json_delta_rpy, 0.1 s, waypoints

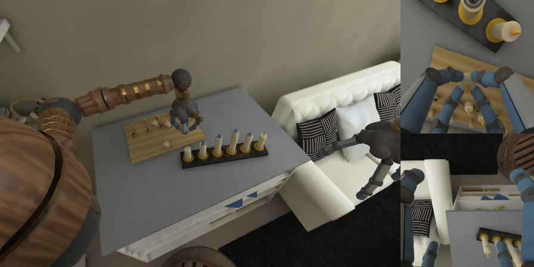R 584 -339 278, 1 -1 -100, 0 100 -1, 195, tips 0 -110 179, 109 0 179, 0 109 179, -109 0 179. L 642 324 120, 0 0 -100, -94 -34 0, 26, tips 0 23 179, 23 0 179, 0 -23 179, -23 0 179. Base. Head 22 50. Camera 108 29 806, 59 24 -77, 37 -93 0

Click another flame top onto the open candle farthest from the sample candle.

{"right": {"position": {"x": -0.4, "y": 0.5, "z": 0.5}, "rotation": {"roll": 0.2, "pitch": 0.2, "yaw": 0.0}, "ring": {"ring_x": 0.1, "ring_y": 0.0, "ring_z": 0.0}}, "left": {"position": {"x": 11.2, "y": -64.5, "z": 36.4}, "rotation": {"roll": 0.1, "pitch": 0.2, "yaw": -7.4}, "grip": 0.06, "thumb": {"thumb_x": 0.0, "thumb_y": -11.9, "thumb_z": -5.9}, "index": {"index_x": -17.9, "index_y": 0.2, "index_z": -10.0}, "middle": {"middle_x": -0.9, "middle_y": 18.9, "middle_z": -9.9}, "ring": {"ring_x": 19.0, "ring_y": 0.9, "ring_z": -10.0}}, "base": {"forward": 0.0, "left": 0.2, "turn_left": 0.0}, "head": {"pan": -0.2, "tilt": 0.0}}
